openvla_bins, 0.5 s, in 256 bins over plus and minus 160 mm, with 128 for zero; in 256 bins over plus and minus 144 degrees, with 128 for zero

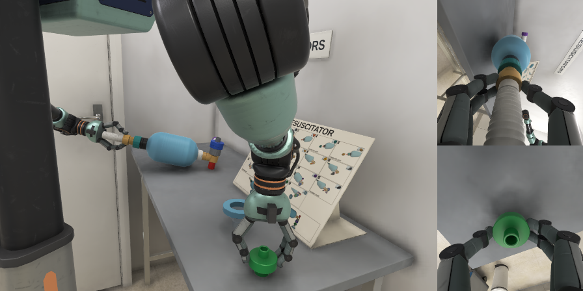R 90 227 558, -4 97 25, 100 3 5, 49, tips 0 -33 145, 12 33 146, -12 34 147. L -385 -28 1098, 97 26 1, 26 -96 -15, 31, tips 0 24 144, 12 -25 146, -12 -24 145. Base. Camera 396, 4 -97 -25

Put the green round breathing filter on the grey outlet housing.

135 81 114 128 128 128 69 128 127 128 128 128 128 128 129 128 128 128 128 128 128 128 34 128 128 128 128 128 128 128 128 128 128 128 128
